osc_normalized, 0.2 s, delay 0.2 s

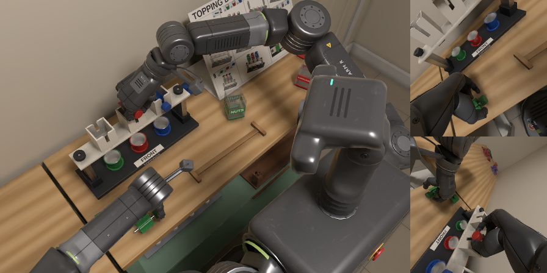R 513 114 216, 30 1 -95, -5 100 0, 9, tips 16 30 124, 16 64 125, 7 45 63, -10 43 56, -22 42 51. L 347 205 46, -26 1 -97, -97 1 26, 23, tips 15 -20 124, 15 -74 125, 7 -43 74, -10 -40 66, -22 -40 59. Base. Camera -15 331 905, 43 -36 -83, -65 -76 -1

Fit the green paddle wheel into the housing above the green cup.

[-0.004, -0.003, -0.016, 0.000, 0.000, 0.000, 1.00, 0.000, 0.000, 0.000, 0.000, 0.000, 0.000, 0.000, 0.000, 0.000, 0.000, 0.000, 0.000, 0.000, 0.000, 0.000, -0.003, -0.001, -0.038, 0.000, 0.000, 0.000, 0.69, 0.002, -0.010, 0.000, 0.000, 0.014, 0.000, 0.000, 0.000, 0.000, 0.000, 0.000, 0.000, 0.000, 0.000, 0.000, 0.000, 0.000, 0.000]
